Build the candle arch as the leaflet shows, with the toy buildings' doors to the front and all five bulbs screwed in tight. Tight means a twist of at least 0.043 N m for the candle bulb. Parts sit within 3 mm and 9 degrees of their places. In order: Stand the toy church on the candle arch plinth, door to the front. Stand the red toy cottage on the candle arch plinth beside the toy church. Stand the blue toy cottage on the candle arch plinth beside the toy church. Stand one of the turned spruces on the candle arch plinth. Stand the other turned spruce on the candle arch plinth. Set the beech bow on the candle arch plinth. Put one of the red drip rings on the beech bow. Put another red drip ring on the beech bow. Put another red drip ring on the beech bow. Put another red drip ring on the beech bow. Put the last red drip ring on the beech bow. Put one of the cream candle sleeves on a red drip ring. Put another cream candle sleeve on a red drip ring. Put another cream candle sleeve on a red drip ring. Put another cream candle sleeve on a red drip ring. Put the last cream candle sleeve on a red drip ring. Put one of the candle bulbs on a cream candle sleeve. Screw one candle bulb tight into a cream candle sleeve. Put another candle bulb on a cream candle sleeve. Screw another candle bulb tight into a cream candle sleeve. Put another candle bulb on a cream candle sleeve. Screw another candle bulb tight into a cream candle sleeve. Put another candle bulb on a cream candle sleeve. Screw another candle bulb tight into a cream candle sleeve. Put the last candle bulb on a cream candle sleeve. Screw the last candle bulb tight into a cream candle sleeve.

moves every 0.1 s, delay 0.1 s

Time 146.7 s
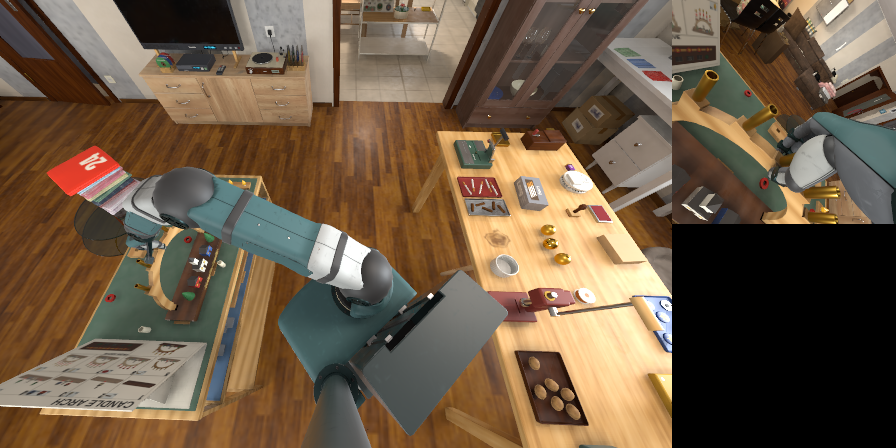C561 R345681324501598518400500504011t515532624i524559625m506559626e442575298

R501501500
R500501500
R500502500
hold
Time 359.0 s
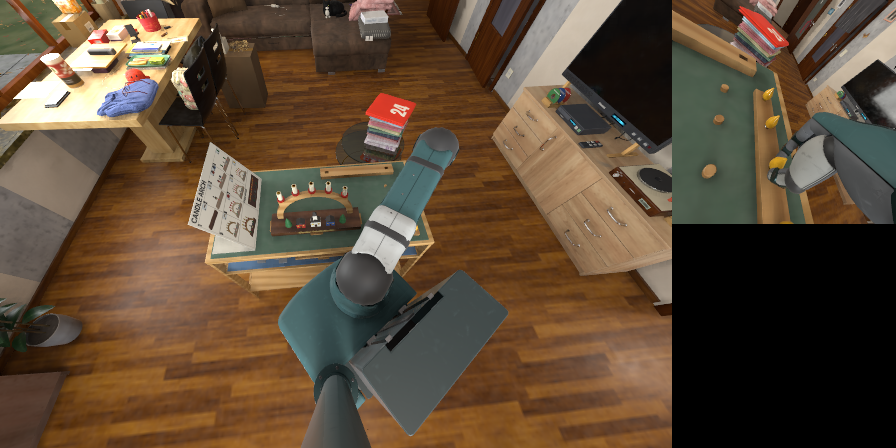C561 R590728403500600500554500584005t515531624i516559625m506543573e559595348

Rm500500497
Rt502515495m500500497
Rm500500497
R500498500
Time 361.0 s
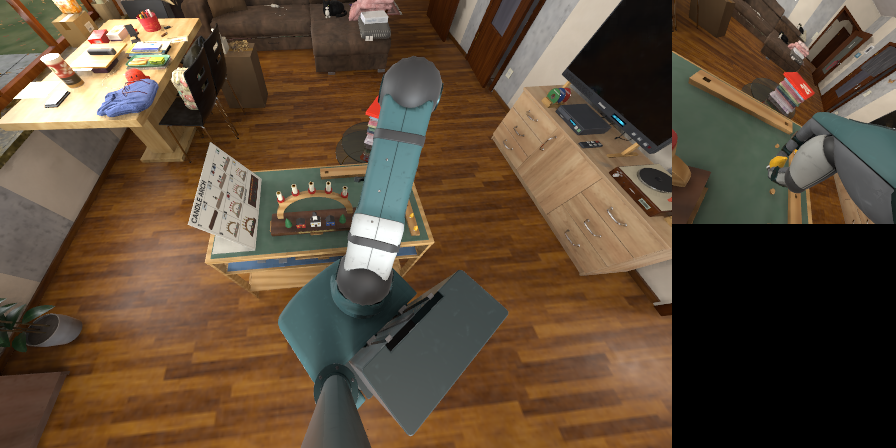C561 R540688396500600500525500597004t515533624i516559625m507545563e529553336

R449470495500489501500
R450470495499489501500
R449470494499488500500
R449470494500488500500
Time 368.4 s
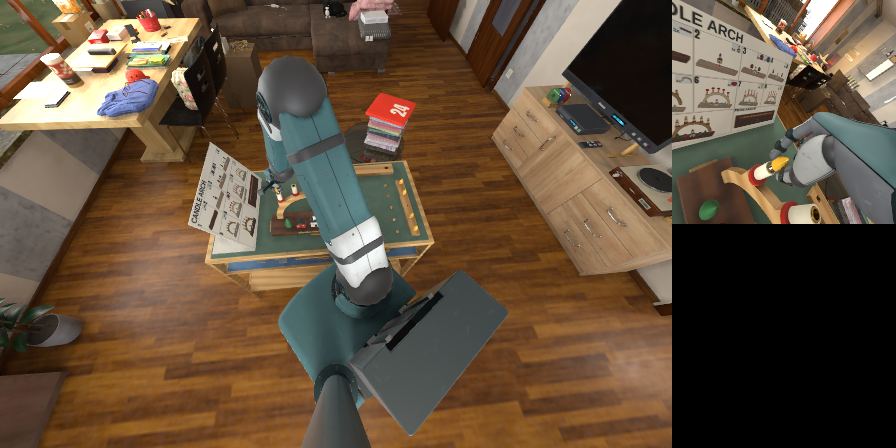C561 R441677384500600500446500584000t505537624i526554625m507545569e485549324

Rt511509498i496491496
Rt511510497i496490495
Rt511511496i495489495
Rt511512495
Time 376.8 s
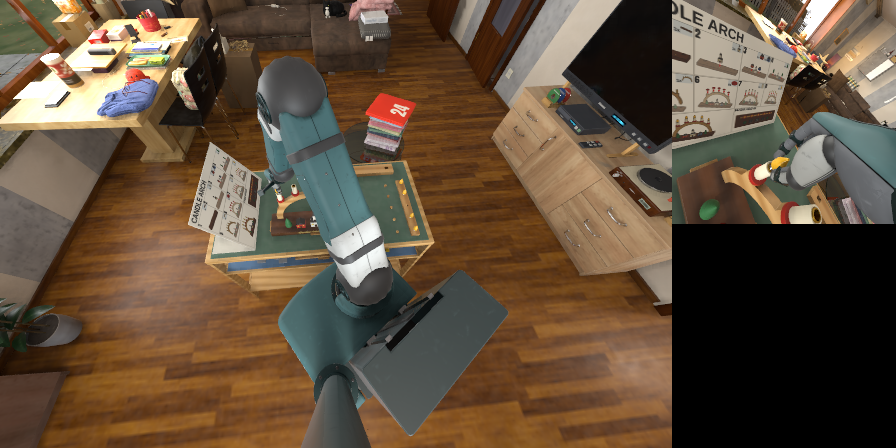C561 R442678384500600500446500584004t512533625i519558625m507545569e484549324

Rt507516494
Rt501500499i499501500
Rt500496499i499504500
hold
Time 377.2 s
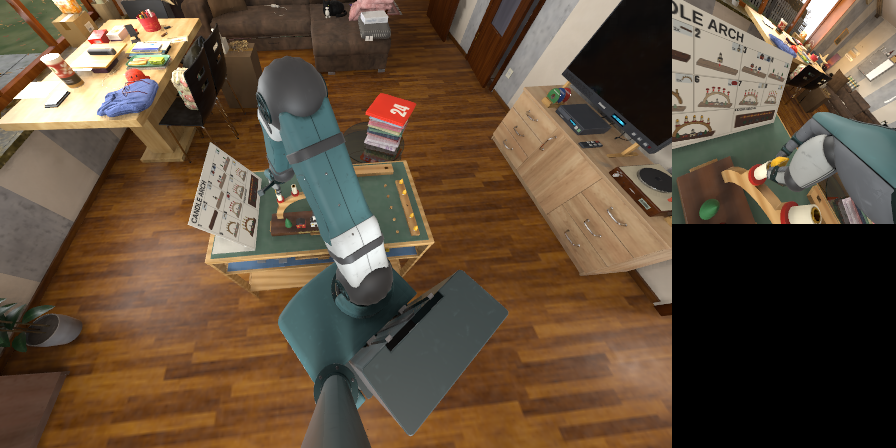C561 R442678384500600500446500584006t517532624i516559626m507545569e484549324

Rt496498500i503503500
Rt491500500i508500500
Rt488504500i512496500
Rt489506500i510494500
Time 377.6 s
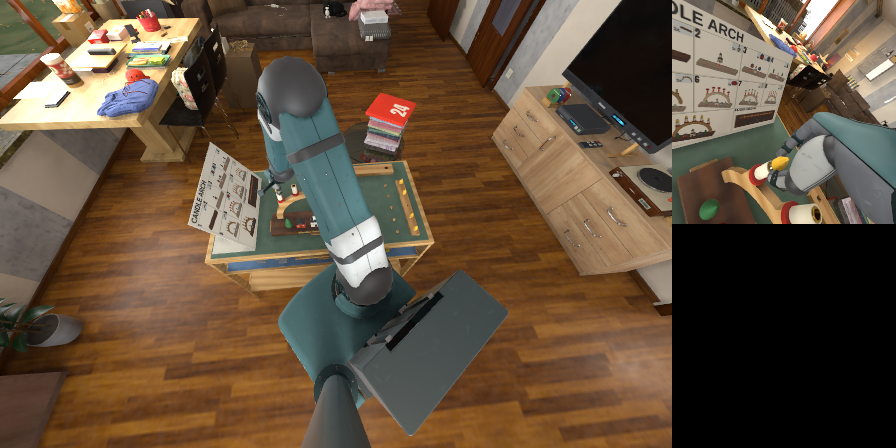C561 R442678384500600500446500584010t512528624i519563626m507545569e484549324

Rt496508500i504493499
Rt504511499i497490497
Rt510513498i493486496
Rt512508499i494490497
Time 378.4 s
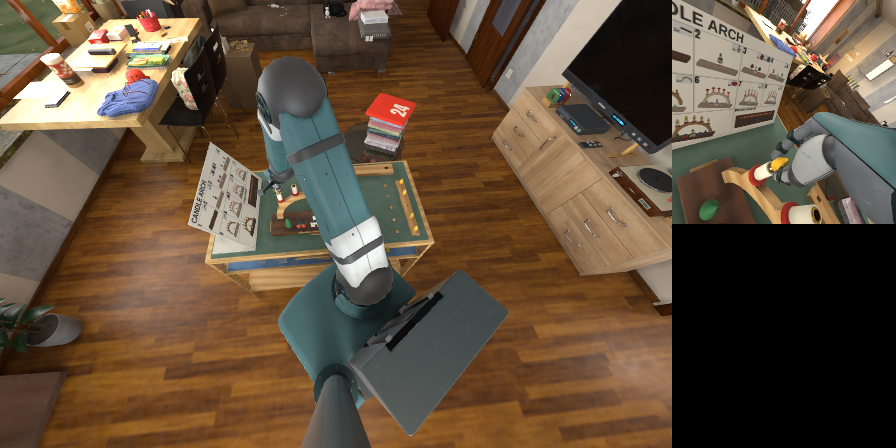C561 R441678384500600500446500584000t507535625i524555626m507545569e484549324

Rt511512495i496489494
Rt510513495i496488494
Rt509515495i497487495
hold
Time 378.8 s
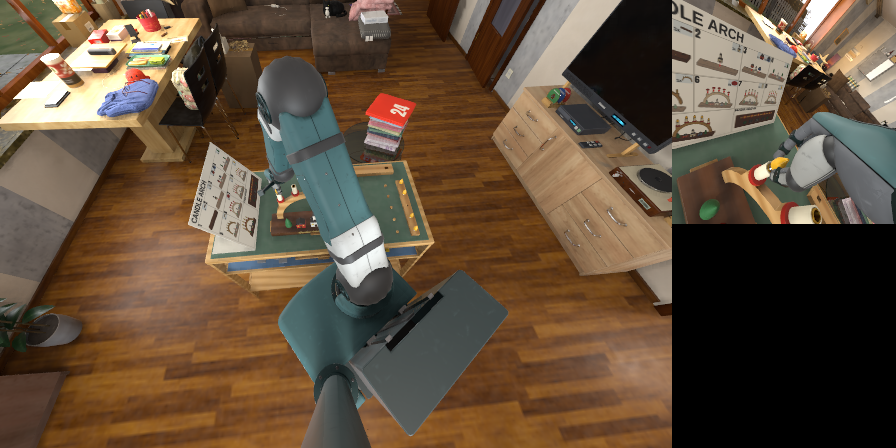C561 R442678384500600500446500584004t513532624i519558625m507545569e484549324

Rt502501499i499501500
Rt501498499i500503500
Rt500496500i499505500
R500501500t498497500i501503500
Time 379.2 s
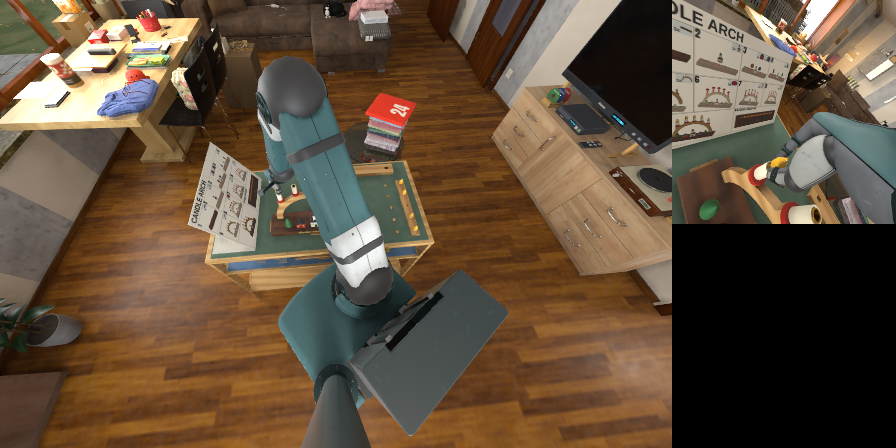C561 R442678384500600500446500584007t516531624i516561625m507545569e484549324

Rt493499500i506501500
Rt488503500i510497500
Rt487506500i511494500
Rt493507499i507493499
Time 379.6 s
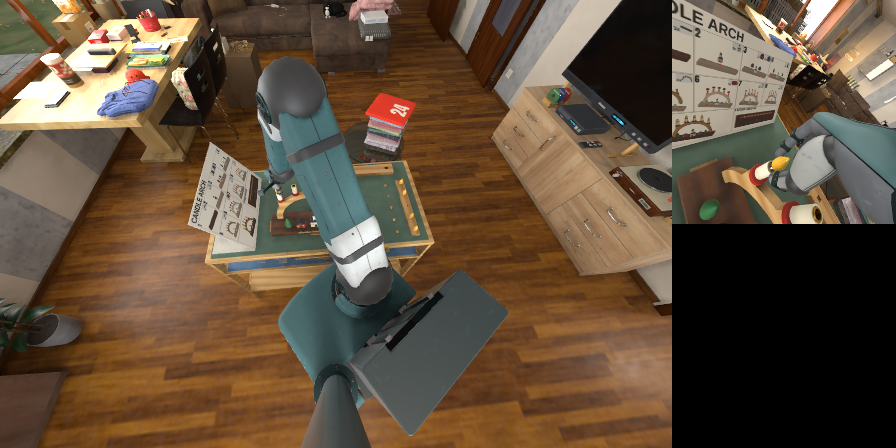C561 R442678384500600500446500584010t510529624i522562626m507545569e484549325

Rt502509499i500491498
Rt509512498i495488496
Rt511513498i494487496
Rt511508499i495491497
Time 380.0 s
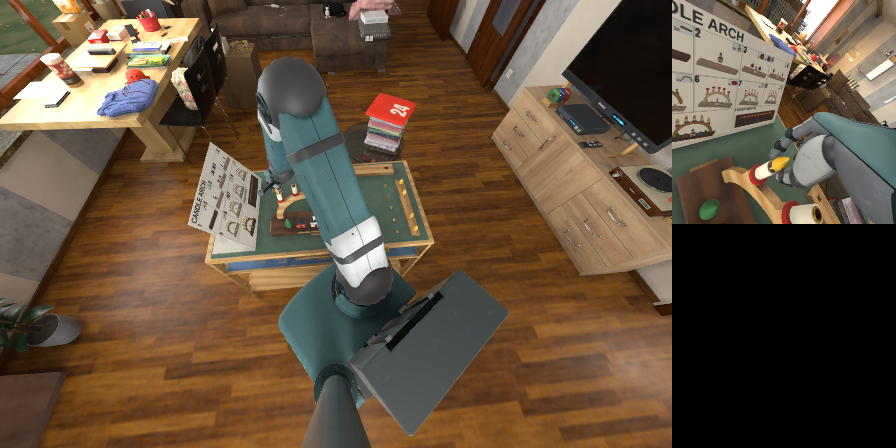C561 R442678384500600500446500584000t505537624i527554624m507545569e484549325

hold
Rt511509498i495491496
Rt511510497i495490495
Rt511511496
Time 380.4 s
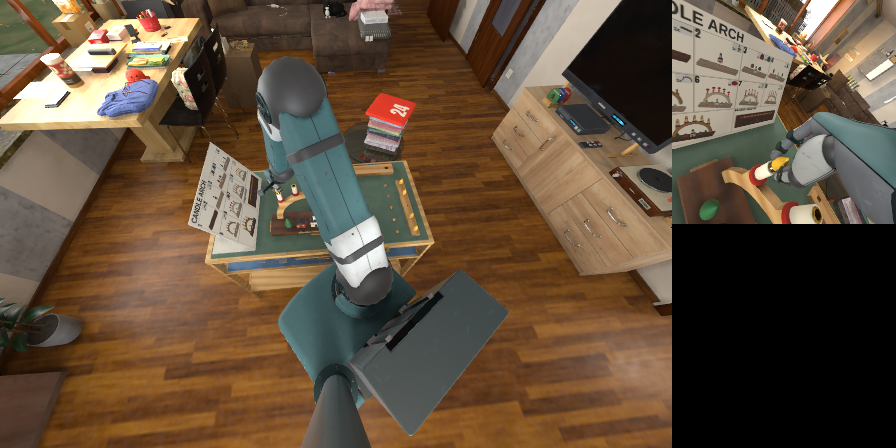C561 R441678384500600500446500584000t507535624i524555626m507545569e484549325

Rt511513495i496488494
Rt510514495i497487495
Rt509515495
hold
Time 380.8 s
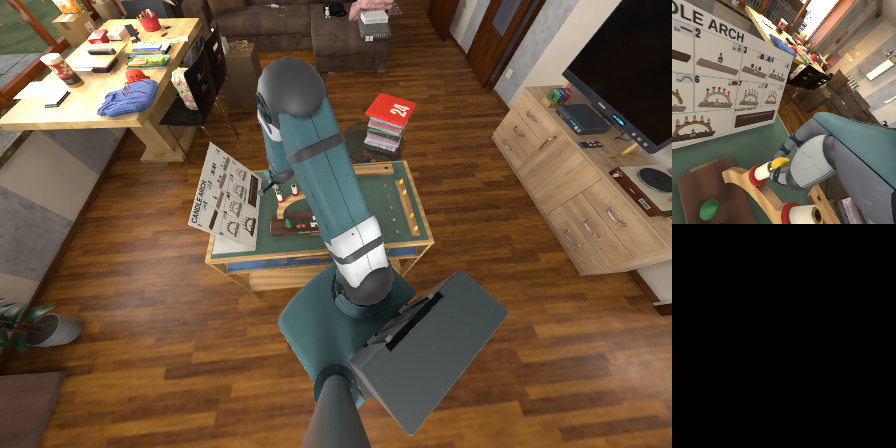C561 R441678384500600500446500584004t513532624i518558625m507545569e484549325

Rt501499499i499501499
Rt500496499i499505499
Rt499496499
Rt495498500i503503500
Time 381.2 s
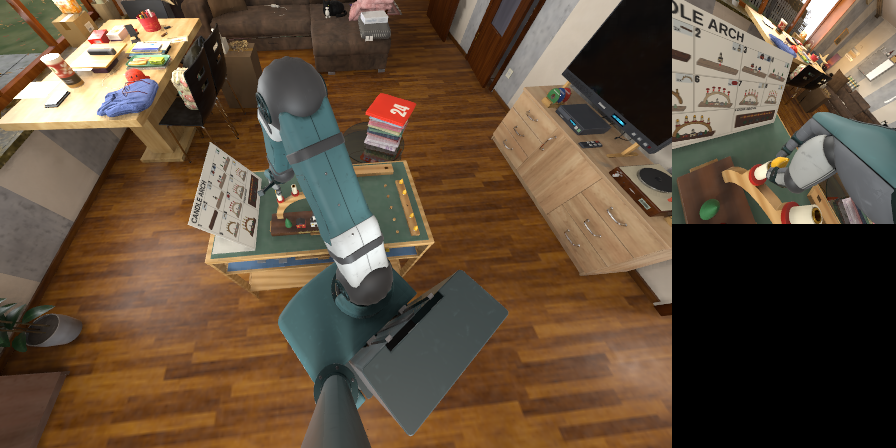C561 R442678384500600500446500584008t517530624i516561625m507545569e484549325

Rt490501500i509499500
Rt487505500i512495500
Rt490507500i509493500
Rt497508500i502492500
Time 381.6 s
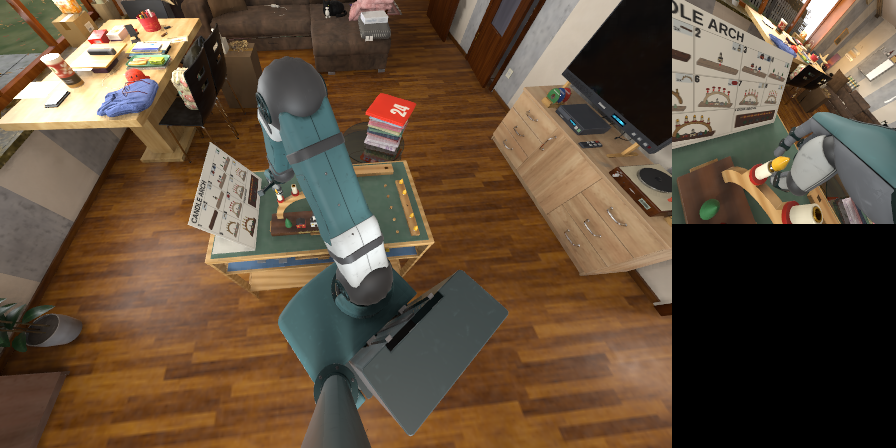C561 R442678384500600500446500584008t507530624i524562625m507545569e484549325

Rt506511499i496489498
Rt511513498i494486496
Rt512508499i495490497
Ri495491496
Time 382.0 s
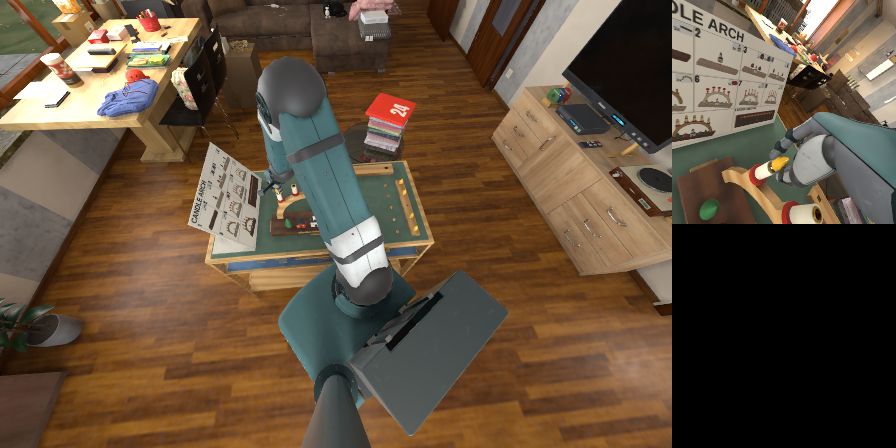C561 R442678384500600500446500584000t505537624i526554625m507545569e484549325

Rt511509498
Rt511510497i495490495
Rt511511496
Rt511512495i496488494
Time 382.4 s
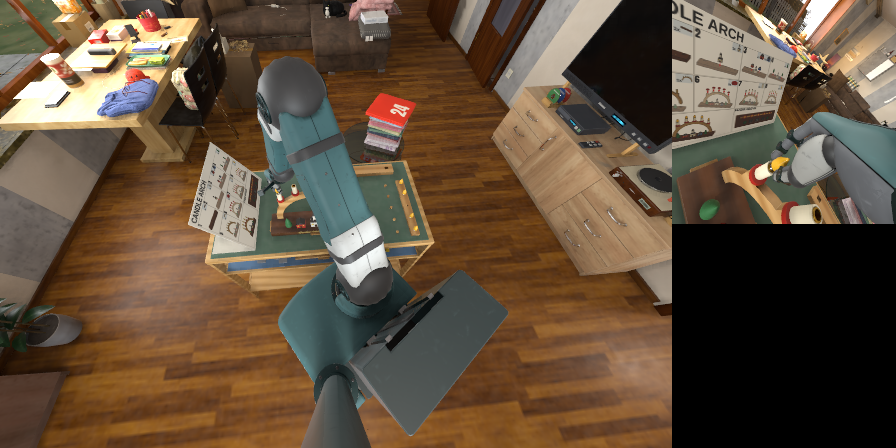C561 R441678384500600500446500584001t508535625i523556626m507545569e484549325

Rt510514495i497487495
Rt509515495
hold
Rt503500499i498501499
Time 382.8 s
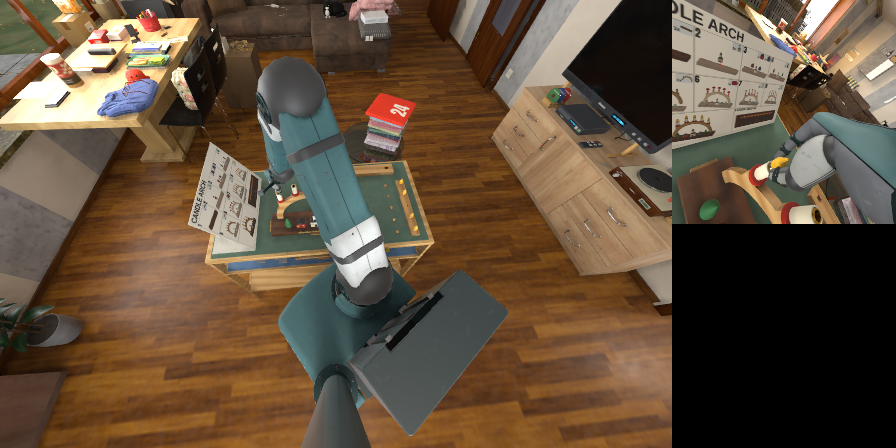C561 R441678384500600500446500584005t514532625i518558626m507545569e484549325

Rt501497499i498504499
Rt500497499i498505499
Rt497498500i501503500
Rt492500500i507500500
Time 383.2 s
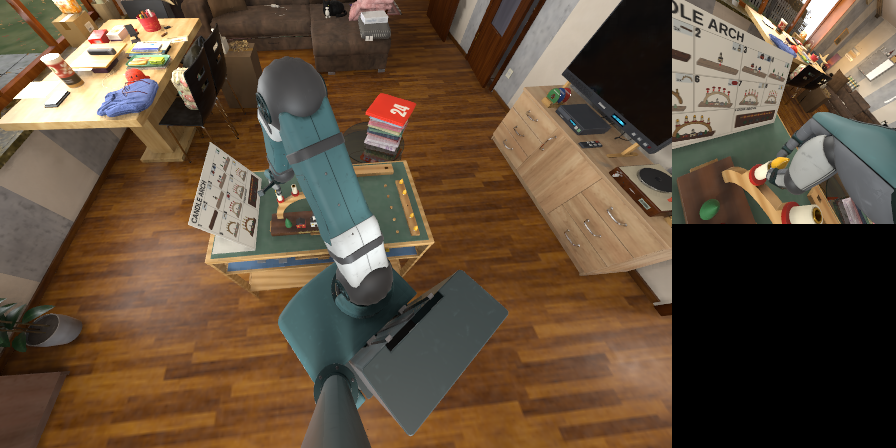C561 R442678384500600500446500584009t516529624i516562625m507545569e484549325

Rt488503500i511497500
Rt488506500i511494500
Rt494507500i505493500
Rt503510499i498490498
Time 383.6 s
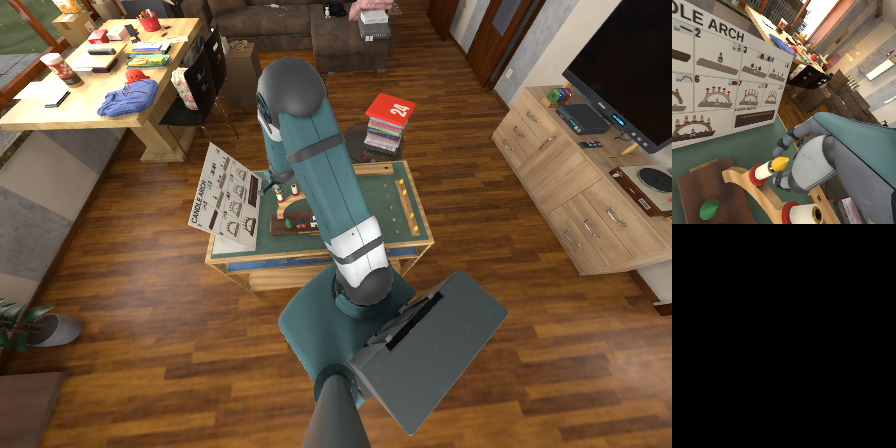C561 R442678384500600500446500584006t504531624i527560625m507545569e484549325

Rt510513498i494487496
Rt511513498i494487496
Rt511508499i495491497
Rt512508498
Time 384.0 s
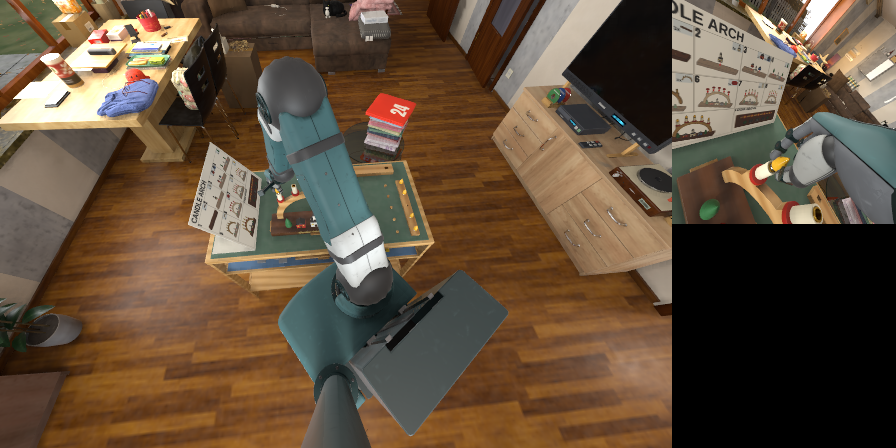C561 R441678384500600500446500584000t505537624i526554625m507545569e484549325

Rt512509497i496490495
Ri496490495
Rt511512496i496489495
Rt511513495i496488495
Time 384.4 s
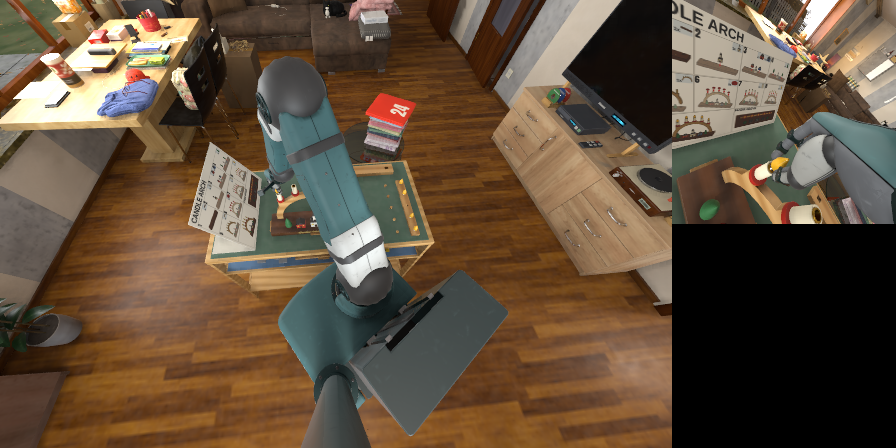C561 R441678384500600500446500584002t509534625i523556625m507545569e484549325

Rt510514495i497487495
hold
Rt506517494
Rt501499499i499503500
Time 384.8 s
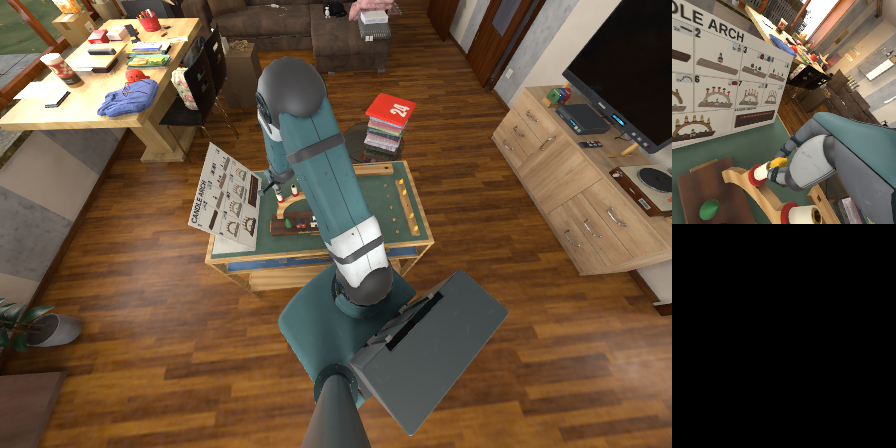C561 R441678384500600500446500584005t516531625i517558625m507545569e484549325

Rt500496499i499506500
R500501501t498497499
Rt494499500i505502500
Rt489502500i510498500
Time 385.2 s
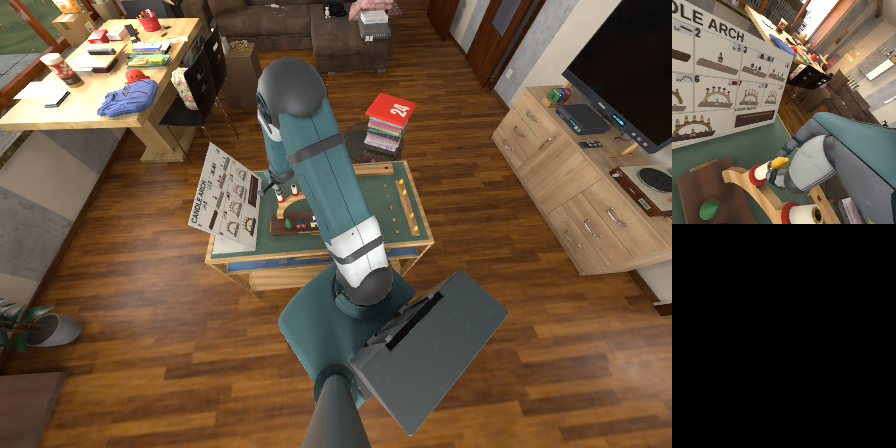C561 R441678384500600500446500584010t516529624i516563625m507545569e484550325

Rt487505500i511495499
Rt491507500i507494499
Rt500509500i501492499
Rt508512499i496488498
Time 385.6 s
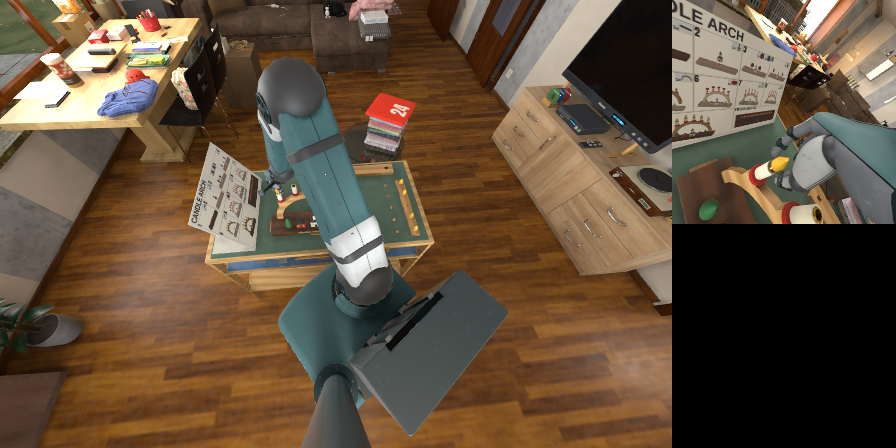C561 R442678385500600500446500584004t503532624i527559625m507545569e484550325

Rt511513498i494486496
Rt512508499i495490497
Rt511508498i495491496
Rt511509497
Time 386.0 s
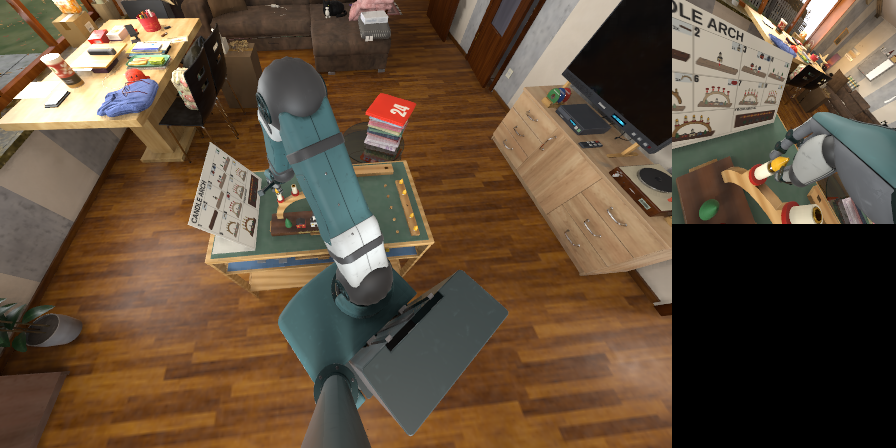C561 R441678385500600500446500584000t505536624i525554626m507545569e484550325

Rt511511497i495490495
Rt512512496
Rt511513495i496488494
Rt510515495
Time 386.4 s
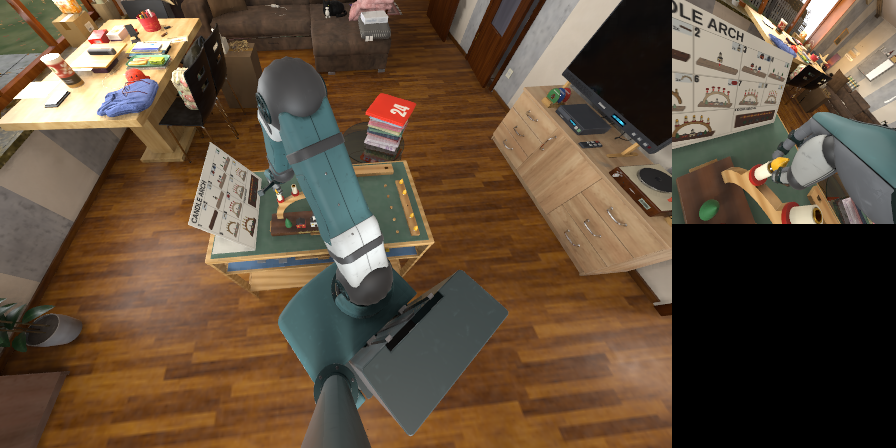C561 R441678384500600500446500584003t510533625i521557626m507545569e484550325

R500500500i499487495
hold
Rt502500499i498502500
Rt502497499i499505500
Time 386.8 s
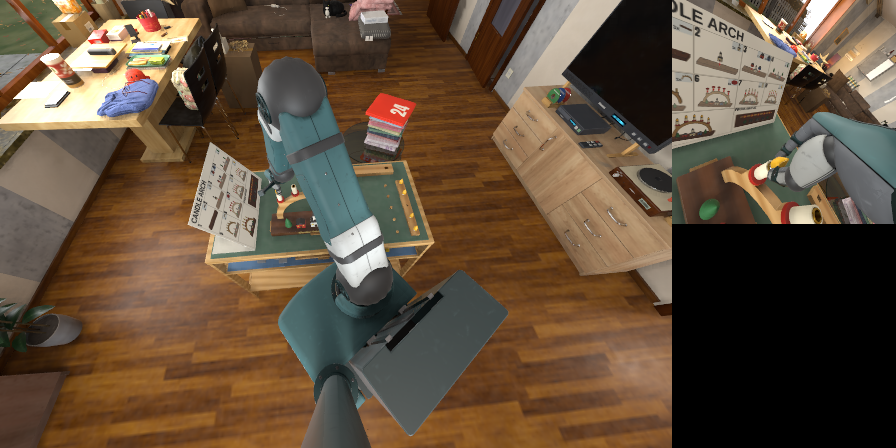C561 R442678384500600500446500584005t515532625i517558625m507545569e484550325

Rt501497499i499505500
R500500500t497498500i503503500
Rt491500500i508500500
Rt487504500i511496500
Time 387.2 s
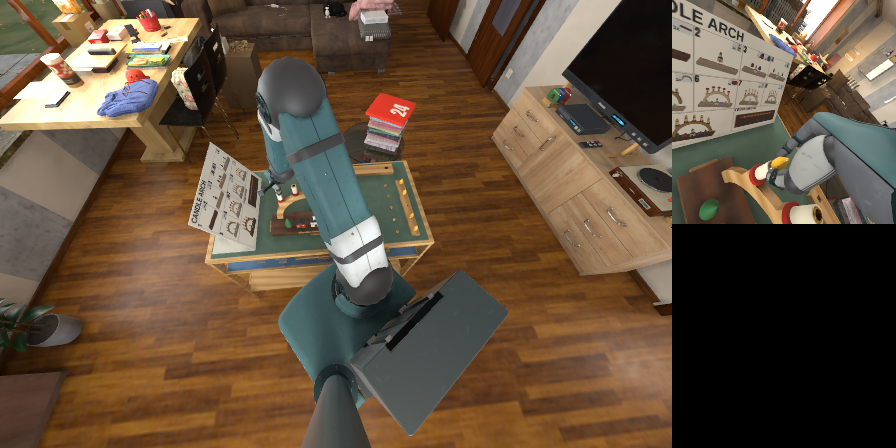C561 R441678384500600500446500584010t516529624i516563625m507545569e484550325

Rt489506500i510494500
Rt496508500i504492499
Rt505511499i497489498
Rt510513498i493486496
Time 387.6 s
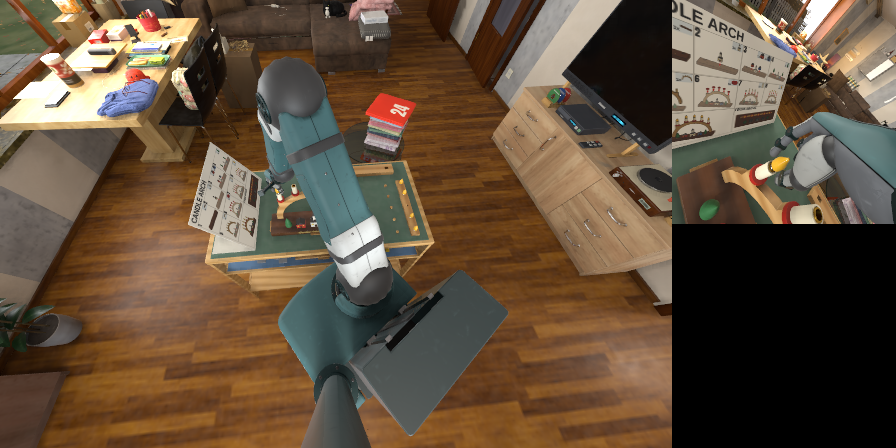C561 R442678384500600500446500584002t503534624i528557625m507545569e484550325

Rt512509499i494490497
hold
Rt511509498i496491496
Rt511510497i496490495
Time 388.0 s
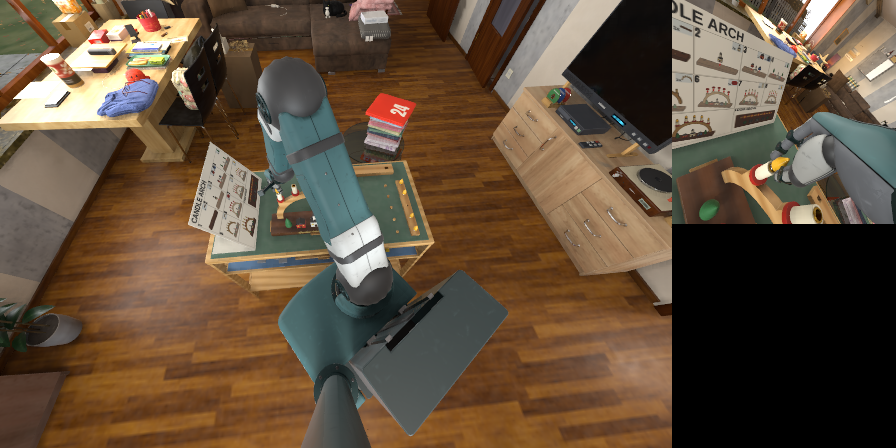C561 R441678384500600500446500584000t506535625i524555626m507545569e484550325

Rt511511496
Rt511513495i496488494
hold
Rt509515495
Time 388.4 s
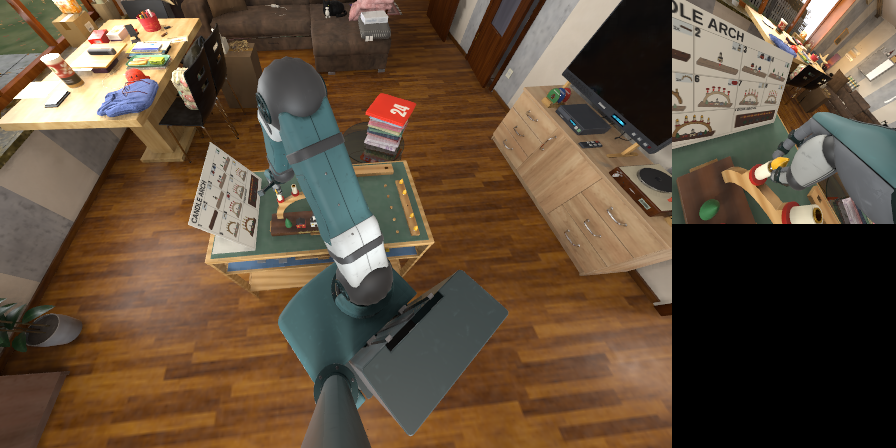C561 R441678384500600500446500584003t511533625i521558626m507545569e484550325

Rt507516494i499486495
Rt502501499i498501500
Rt501498499i499503500
Rt500496500i499505500
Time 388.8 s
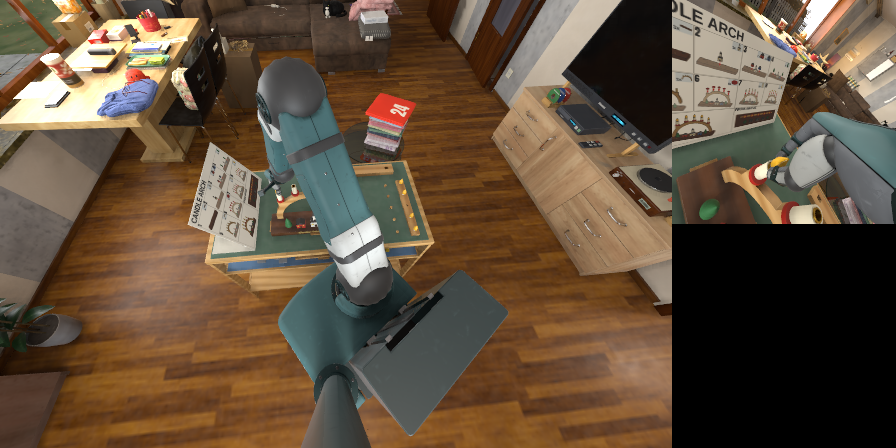C561 R442678384500600500446500584005t517531624i516559625m507545569e484550325

R500500500t498497500i501503500
Rt493499500i506501500
Rt488503500i510497500
Rt488506500i511495500
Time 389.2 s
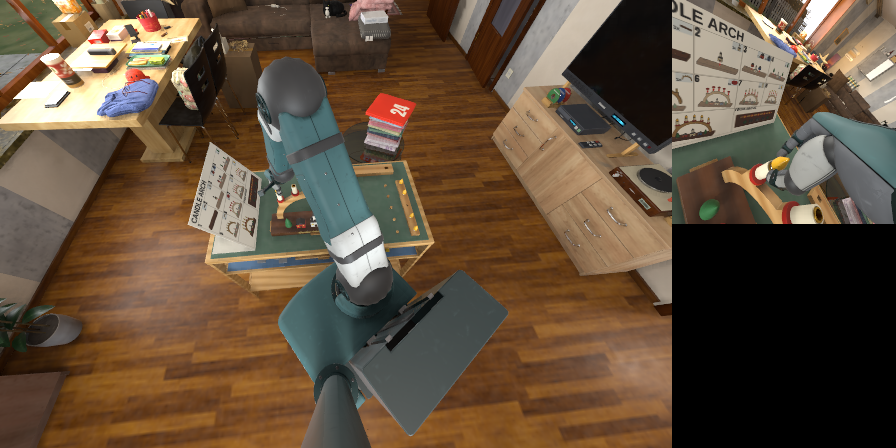C561 R441678384500600500446500584011t514528624i518563626m507545569e484550325

Rt493507499i506494499
Rt501510499i500491498
Rt509512498i495487496
Rt511513498i494487496
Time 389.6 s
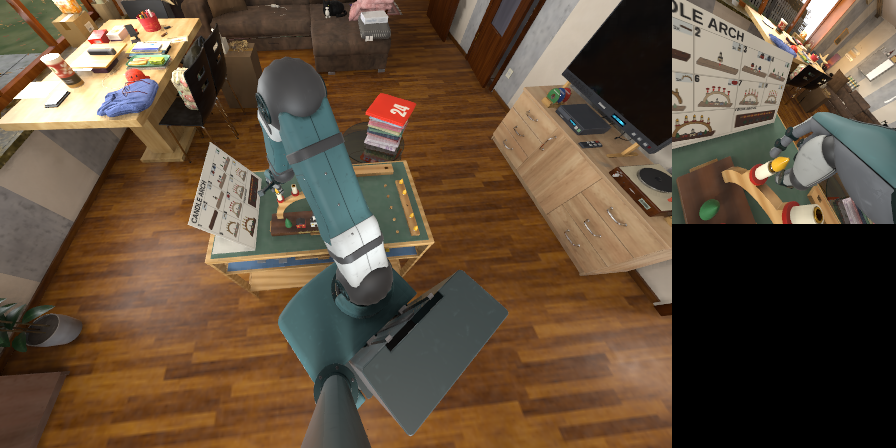C561 R441678384500600500446500584000t503535624i527556625m507545569e484550325

Rt512508499i495491497
Rt511508498
Rt512509498i496491496
Rt511511496i495490495
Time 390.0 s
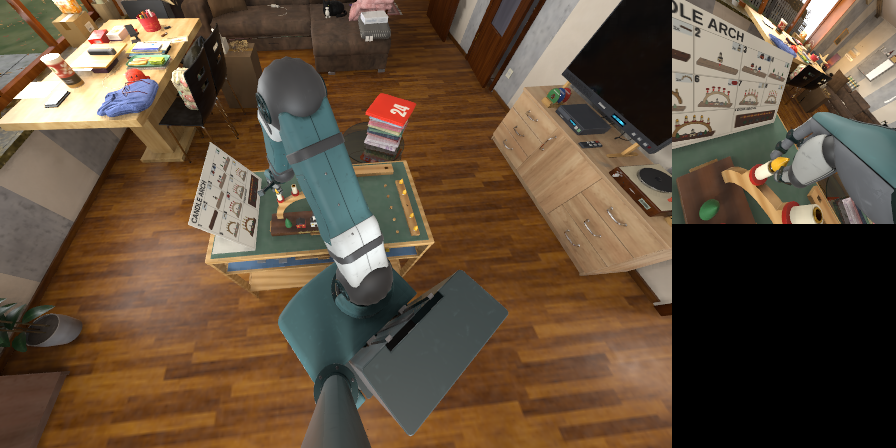C561 R441678384500600500446500584000t507535625i524555625m507545569e484550325

Rt511512496
Rt510513495i496488495
Rt509515495
Ri499487495
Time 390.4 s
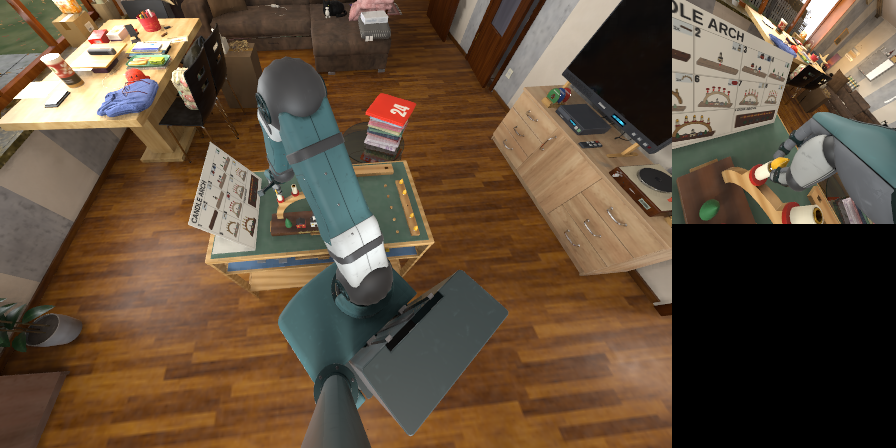C561 R441678384500600500446500584004t512532625i519558625m507545569e484550325

Rt506516494
Rt501500499i498502500
Rt501497499i499505500
Rt499497500
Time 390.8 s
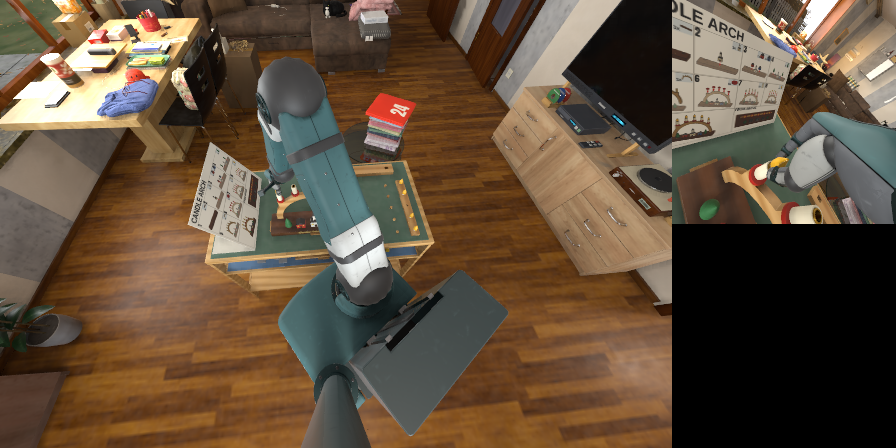C561 R441678384500600500446500584006t516531624i516559625m507545569e484550325

Rt495498500i504503500
Rt490501500i509499500
Rt487505500i511496500
Rt491507500i509494500
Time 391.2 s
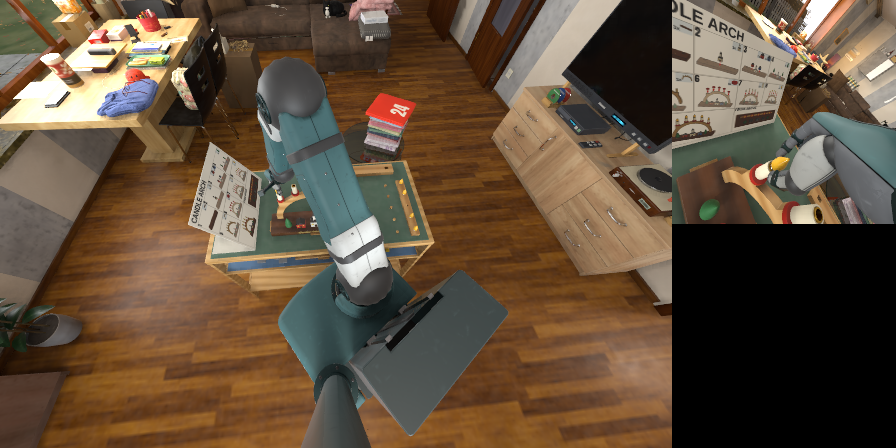C561 R441678384500600500446500584010t511528624i520563625m507545569e484550325

Rt498508499i503493499
Rt506511498i496489497
Rt510513498i493486496
Rt512508499i495490497
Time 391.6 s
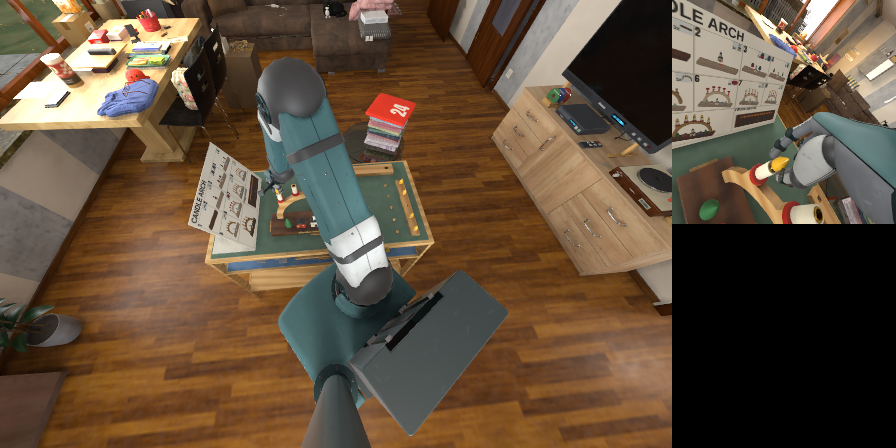C561 R441679384500600500446500584000t504537624i527555625m507545569e484550325

hold
R501501500t511509498i496491496
Rt511511497i495490495
Rt511512496
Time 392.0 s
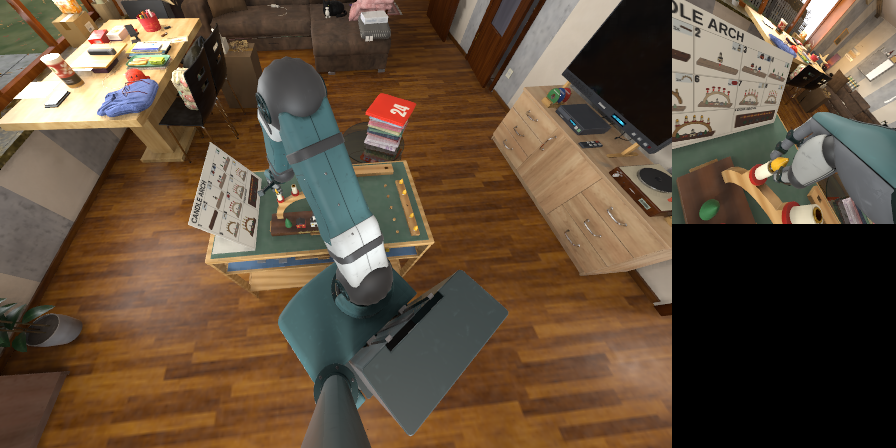C561 R441678384500600500446500584000t507535625i524555626m507545569e484550325

Rt510513495i496488494
Rt509514495
Rt508515495
Ri500486495
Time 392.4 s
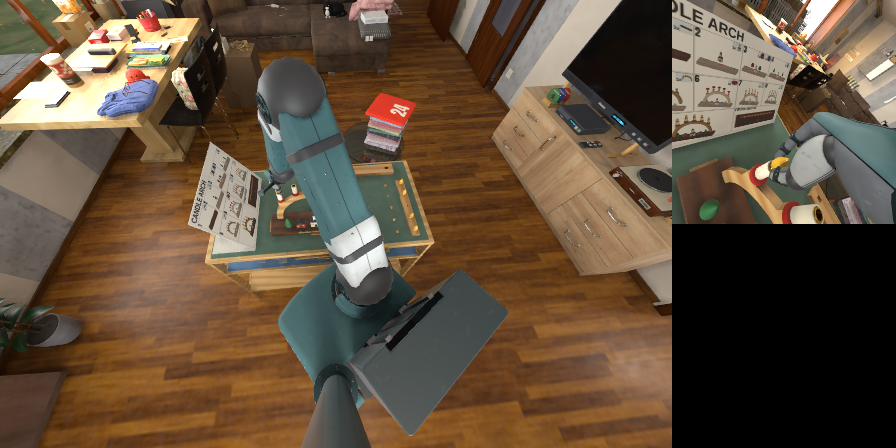C561 R442679384500600500446500584004t513533625i518559625m507545569e484550325

Rt502500499i499500500
Rt501497499i499503500
Rt500496499i499504500
Rt497497500i502503500
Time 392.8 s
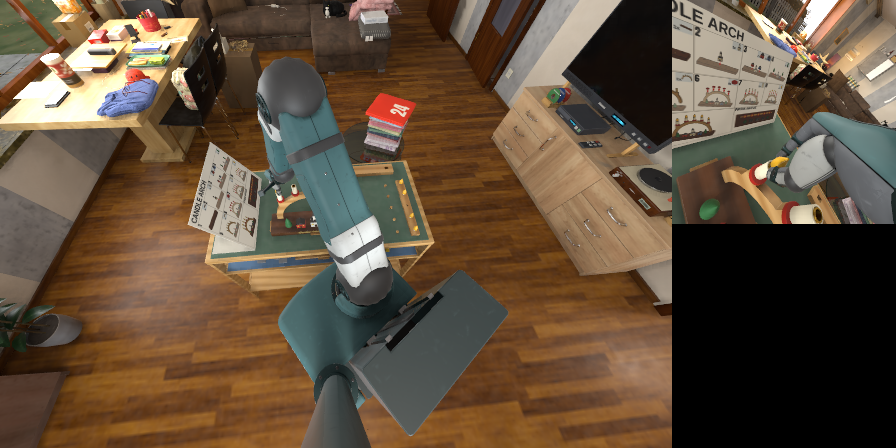C561 R442679384500600500446500584007t517531624i516561626m507545569e484550325

Rt492499500i507501500
Rt488503500i511497500
Rt488506500i511494500
Rt494508500i505493499
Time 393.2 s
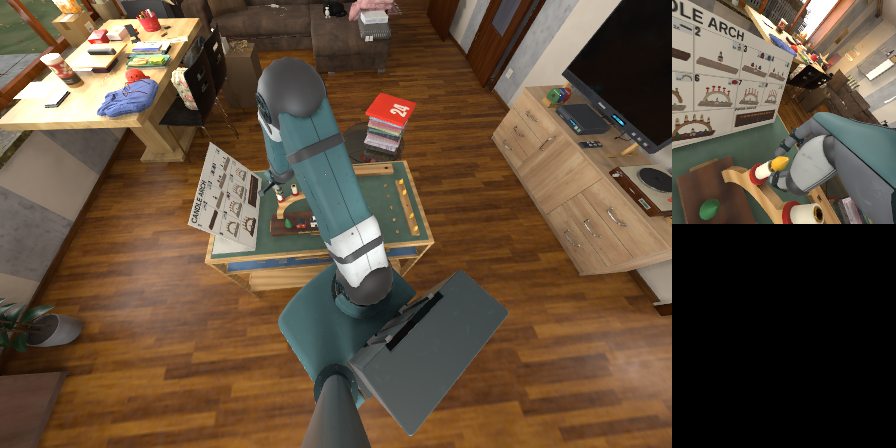C561 R442679384500600500446500584010t509529624i523562626m507545569e484550325

Rt503510499i498490498
Rt510513498i494487496
Rt510512498i494487496
Rt511508499i495491497
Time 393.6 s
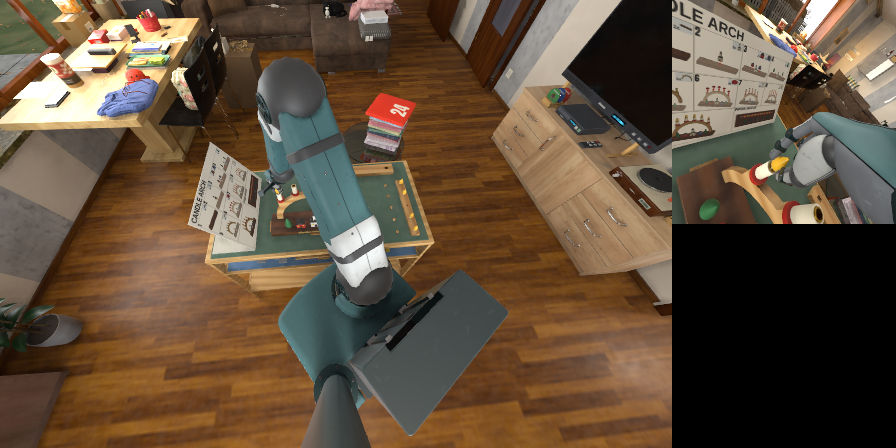C561 R442679384500600500446500584000t505537624i526554625m507545569e484550325

hold
R500501500t511509498i496491496
Rt511510497
Ri497489495
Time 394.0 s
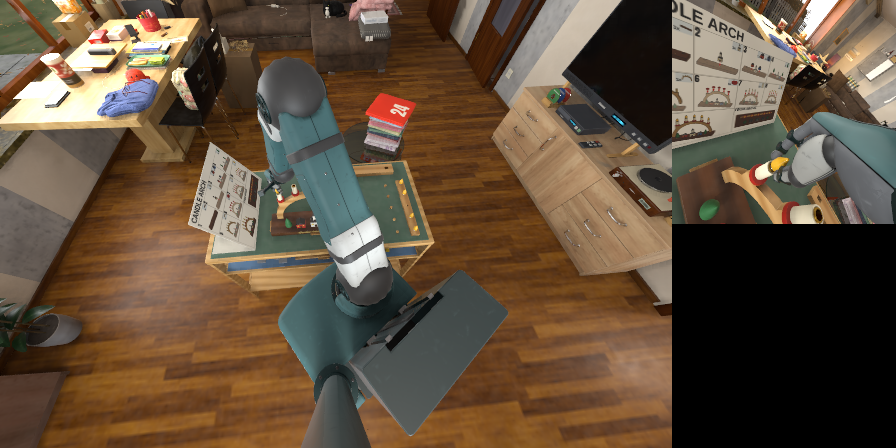C561 R441678384500600500446500584000t507535625i524556626m507545569e484550325

Rt511512496i497489495
Ri496489495
hold
hold
